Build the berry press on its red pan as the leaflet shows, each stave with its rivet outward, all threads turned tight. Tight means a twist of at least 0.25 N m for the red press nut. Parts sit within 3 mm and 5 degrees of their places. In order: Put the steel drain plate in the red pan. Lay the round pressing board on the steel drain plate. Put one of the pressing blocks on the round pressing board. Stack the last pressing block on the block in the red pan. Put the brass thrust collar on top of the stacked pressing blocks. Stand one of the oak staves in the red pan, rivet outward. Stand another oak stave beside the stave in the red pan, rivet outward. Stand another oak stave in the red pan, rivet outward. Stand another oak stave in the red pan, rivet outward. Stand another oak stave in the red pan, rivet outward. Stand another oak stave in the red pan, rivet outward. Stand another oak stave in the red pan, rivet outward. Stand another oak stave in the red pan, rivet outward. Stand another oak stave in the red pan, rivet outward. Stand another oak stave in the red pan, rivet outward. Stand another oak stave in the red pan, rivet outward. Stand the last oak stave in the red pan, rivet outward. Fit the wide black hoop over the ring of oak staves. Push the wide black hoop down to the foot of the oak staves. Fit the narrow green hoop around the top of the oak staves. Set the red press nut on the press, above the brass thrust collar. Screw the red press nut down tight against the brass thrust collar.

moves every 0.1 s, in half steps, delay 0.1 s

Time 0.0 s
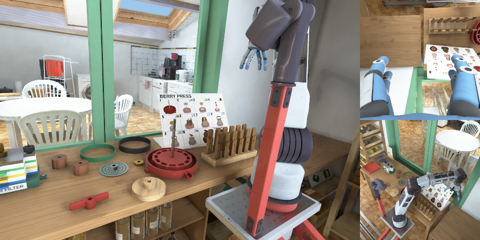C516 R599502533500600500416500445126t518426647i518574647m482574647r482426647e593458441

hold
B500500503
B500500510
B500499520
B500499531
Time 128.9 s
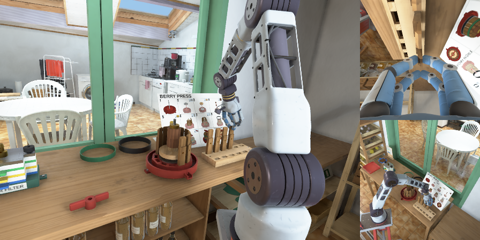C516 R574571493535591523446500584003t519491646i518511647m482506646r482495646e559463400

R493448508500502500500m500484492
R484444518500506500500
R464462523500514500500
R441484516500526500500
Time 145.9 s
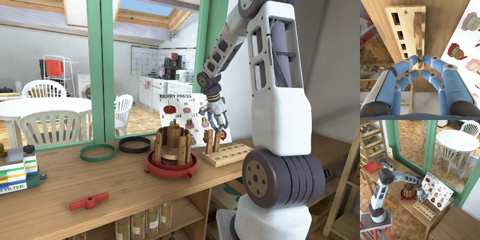C516 R554572480535591523446500584006t519490648i518512647m482509647r482490647e552460392

Rt500502499i500498499m500499500r500503500
Rt500507497i500491497m500493496r500506497
R500486500t500512495i500485493m500487492r500512493
R502468501t500514494i500480491m500482491r500517491
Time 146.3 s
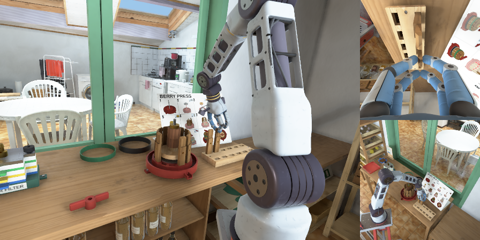C516 R554572480535591522446500584005t519490647i518511647m482506646r482493646e553460391

R506448493
R509444484m500484492
R514460465500504500500
R514484450501510498500
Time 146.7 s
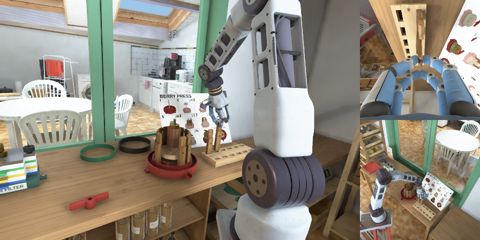C516 R556562478535591523446500584003t519491647i518511647m482505646r482494646e555457384

R488496442501518498500
R452500442500526500500
R426500431500534500500
R418500416500540500500
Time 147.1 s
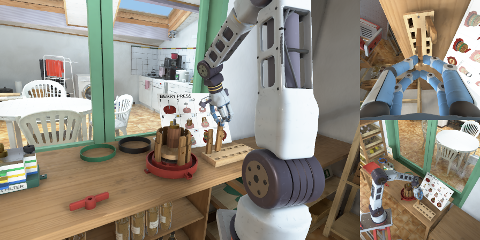C516 R551561466538591518458499591003t519491647i518511647m482505646r482494646e553456378

R415500407500544500500
R416500403499544502500
R416500401498544501500
R418500401498544501500
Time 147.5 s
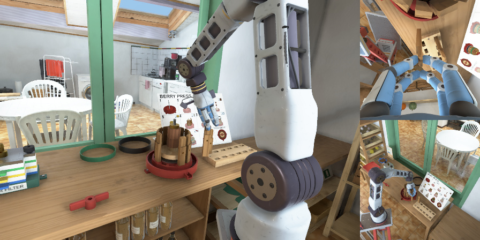C516 R534561447542591506487499599003t519491647i518511647m482505646r482494646e549455373

R416502403498544499500
R415502405500544500500
R406502423499544502500
R397500447498544501500
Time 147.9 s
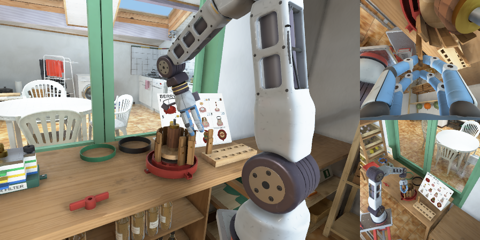C516 R519561429543590495513499599003t519491647i518511647m482505646r482494646e546455372

R398502491498540501500
R411504526498532501500
R442504542499522502500
R469504535499512502500
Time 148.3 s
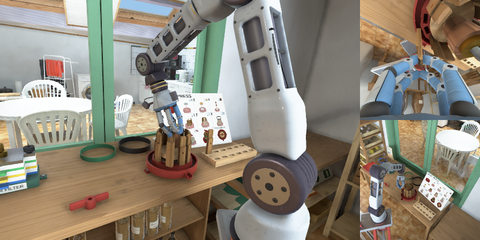C516 R498562426539590483541500591003t519491647i518511647m482505646r482494646e533460381

R489502522499506502500
R495502511
R499500504
hold
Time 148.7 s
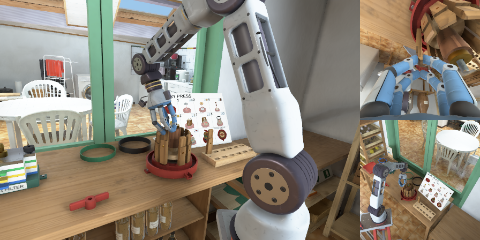C516 R495562430538591481545500589003t519491647i518511647m482505646r482494646e532461383

hold
R500500500
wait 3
R502500509502500501500
R506500516
R504504514
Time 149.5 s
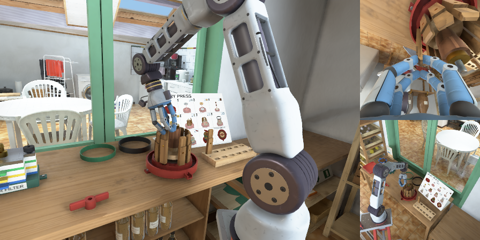C516 R496562431538591482545500589003t519491647i518511647m482505646r482494646e532462384

R502510507499500502500
R499518502
R500522500
R501518498
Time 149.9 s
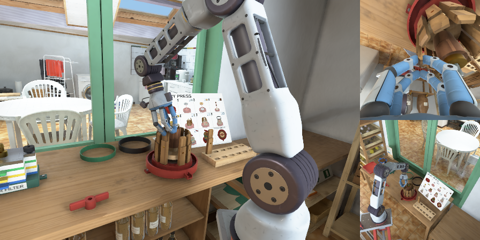C516 R496565432537591481545500589003t519491647i518511647m482505646r482494646e531462385

R500508500
hold
hold
hold
R500510500t500506497i500490496m500492496r500508496
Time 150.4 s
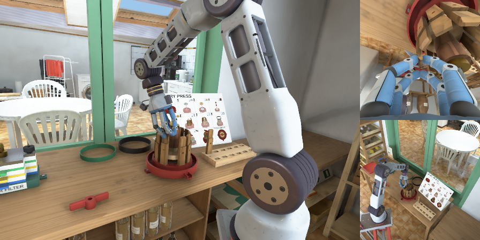C516 R496567432537591481545500589003t519491647i518511647m482505646r482494646e531463385

R500518500t500501500i500499500m500499500r500501500
R500518500t500499500i500501500m500501500r500499500
R501512498
Rt500499499i500500499m500501499r500499499
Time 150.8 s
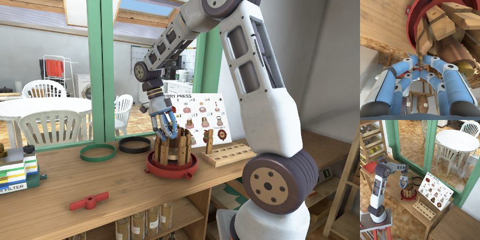C516 R496570432537591481545500589007t519489647i518513647m482506646r482492646e530463386

R499502498i500501500
Rt500495500i500505500m500505500r500495500
R499498498t500493500i500507500m500509501r500493501
R500486500500496500500t500495500i500505500m500509501r500493501
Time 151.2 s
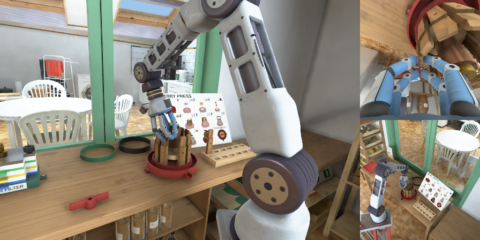C516 R496570432537591481545500589015t519485647i518516647m482511646r482488646e530463386

R501466502500490500500i500502500
R511436512500480500500
R523414521501470498500i500499500
R548414541501458498500r500499500
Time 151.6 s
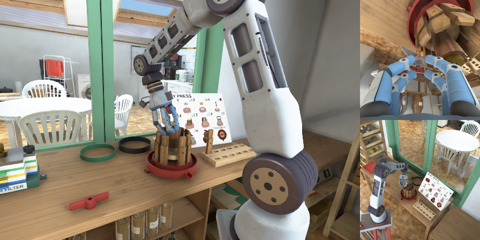C516 R498558434539591487533500594019t519483646i518518647m482516647r482484647e534460382

R571432558501452498500i500499500
R590456572500450500500
R594480577500450500500
R598504580501450498500
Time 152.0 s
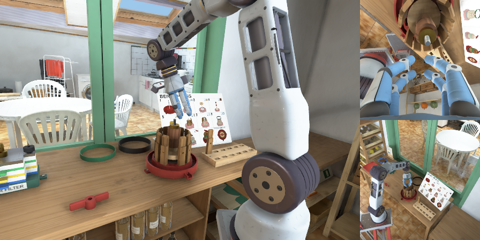C516 R515548448541591500499500600018t519483646i518517647m482517647r482483647e543457378

R596524580501450498500
R590544576501450498500
R587556573501452498500
R581562567502456499500
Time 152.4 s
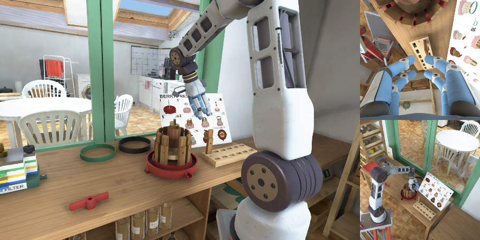C516 R533555464539591514465500594018t519483646i518517647m482517647r482483647e548457380

R572562560502460501500
R550560542500472500500
R530554525500482500500
R511544512
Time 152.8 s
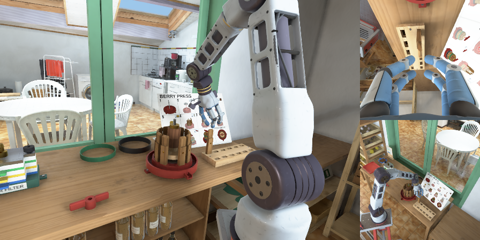C516 R544567474535591522446500584018t519483646i518517647m482517647r482483647e550458386

R503534503
R500522500
R500512500
hold
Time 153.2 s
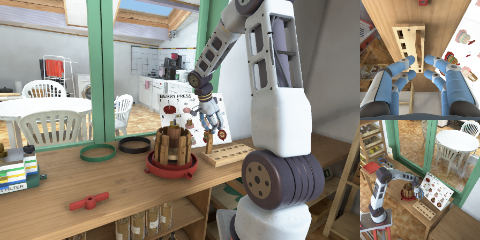C516 R545572474535591523445500584018t519483646i518517647m482517647r482483647e550459388

hold
hold
Rt500502500i500497500m500497500r500503500
R500502500t500505500i500495500m500495500r500505500
Ri500495500m500495500
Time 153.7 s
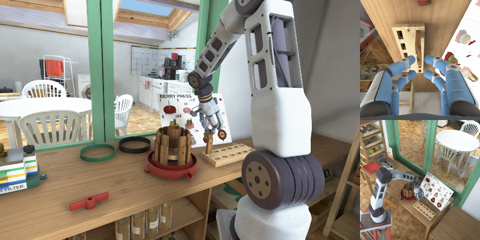C516 R545572474535591523445500584016t519484646i518516647m482515647r482484647e550459388

Rt500505500i500495500m500495500r500505500
Rt500505500i500495500m500495500r500505500
Rt500505500i500494500m500495500r500505500
Rt500499500i500499500m500494500r500505500
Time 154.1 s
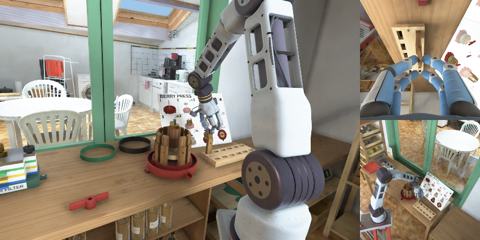C516 R545572474535591523445500584006t519490647i518512648m482509647r482491647e550459388

Rt500501500i500497499m500497500r500503500
Rt500507497i500490496m500493497r500506497
R500498500t500512495i500484493m500487493r500513493
R499482498t500515493i500480490m500483490r500517490
R496464491500502500500r500516491
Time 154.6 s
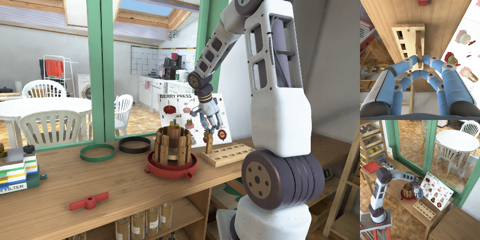C516 R545572474535591523445500584004t519490647i518510647m482505646r482494646e550459388

R483448464500508500500i500480490r500516492
R468444432500516500500
R452460401500524500500
R444484384500528500500
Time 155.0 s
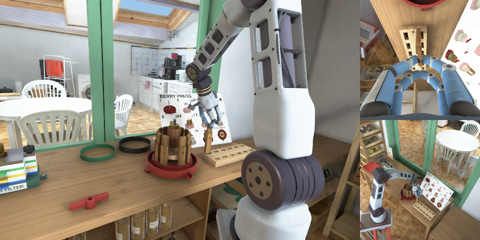C516 R540562465536591521452499588003t519490647i518510647m482505646r482494645e551455376

R441500375500530500500
R441502375500532500500
R432502382498532499500
R420502396498532499500
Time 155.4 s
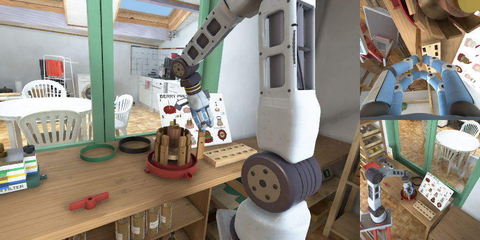C516 R528561439540590513471499596003t519491647i518510647m482505646r482494645e551454367

R405504433498532499500
R403504470498528501500
R423506501498520501500
R452504513
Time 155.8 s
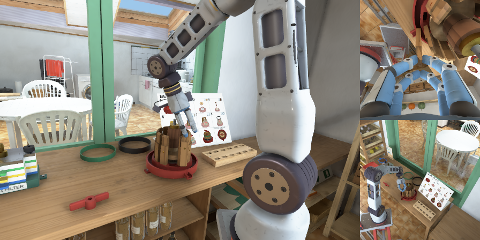C516 R512562428542590505489499599003t519491647i518510647m482505646r482494645e545455369

R475504516500506500500
R487500509
R495500503
hold
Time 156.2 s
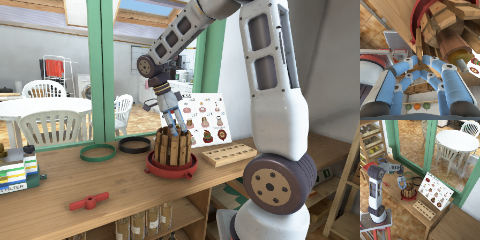C516 R505562429543590503495499600003t519491647i518510647m482505646r482494645e539457374

hold
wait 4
R499498510499498502500
R497500518
R497504516
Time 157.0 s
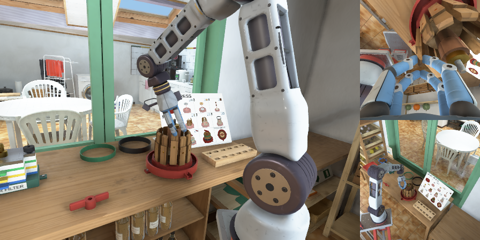C516 R505562431542591503494500600003t519491647i518510647m482505646r482494645e539457374

R498510506
R502518501
R500522500
R500518500
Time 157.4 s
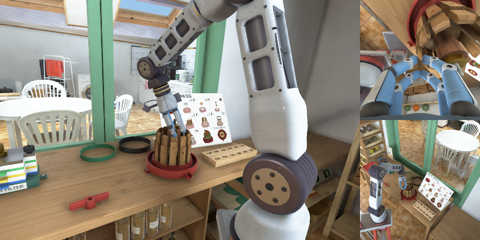C516 R505565432542591503494500600003t519491647i518510647m482505646r482494645e538458376

hold
hold
R500500500
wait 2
R500510500t500507497i500490496m500492496r500508496
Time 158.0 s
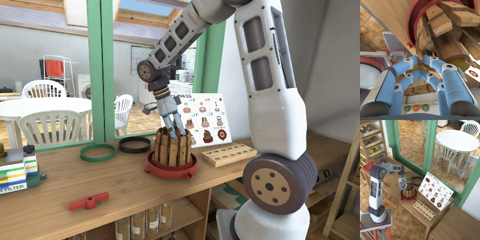C516 R505566432542591503494500600003t519491647i518510647m482505646r482494645e537458376

R500518500t500501500i500499500m500499500r500501500
R500518500t500499500i500501500m500501500r500499500
R500512500
R501506498t500499499i500500499m500500499r500499499
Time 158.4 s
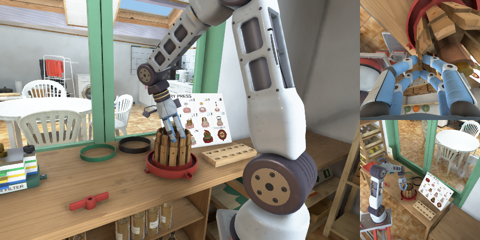C516 R505569432542591503494500600007t519489647i518512648m482507646r482493646e536459377

Ri500501500m500501500
R499500498t500495500i500505500m500506500r500496500
R498498499498498499500t500492500i500508500m500511501r500491501
R500482500499496502500t500490500i500509499m500517501r500487501
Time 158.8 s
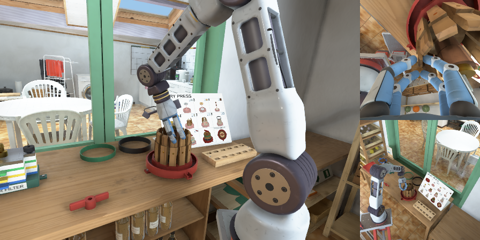C516 R505569432542591503493500600015t519484647i518515647m482509645r482489646e536459377

R500460500499494502500t500490500i500511499m500522501r500486501
R502422501501488504500t500489500i500516499m500521500r500487500
R500392500498484506500t500489500i500516500m500513500r500487500
R502368499499480510500t500489500i500512500m500508500r500488500
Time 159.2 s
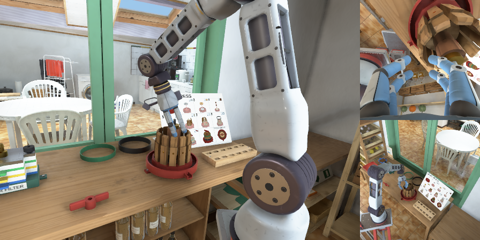C516 R505555432539592506486500599044t519470647i518530646m482532646r482473646e543456371

R499364502497480510500t500489500i500509500m500507500r500488500
R498362506497476510500t500489500i500509500m500509500r500488500
R487372515495474509500t500489500i500510500m500511500r500488500
R463410541495468511500t500489500i500511500m500512500r500488500
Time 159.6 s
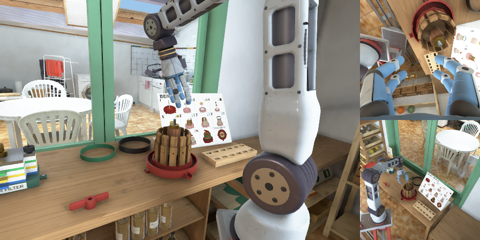C516 R504531433531594509472500596066t519458647i518540646m482540646r482460647e551453364

R435462573494464513500t500489500i500512500m500512500r500488500
R422520590495466511500t500489500i500512500m500512500r500488500
R421556592495472509500t500489500i500512500m500511500r500489500
R420578589495474509500t500489500i500511500m500511500r500489500
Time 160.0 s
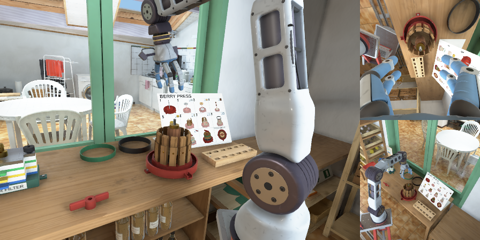C516 R489527449520597512448501586098t519442647i518556647m482556647r482444647e542456374

R423580588495476509500t500489500i500511500m500511500r500489500
R423580586495476509500t500491500i500511500m500511500r500488500
R423580588495476509500i500511500m500511500r500489500
R424580588493476508500t500494500
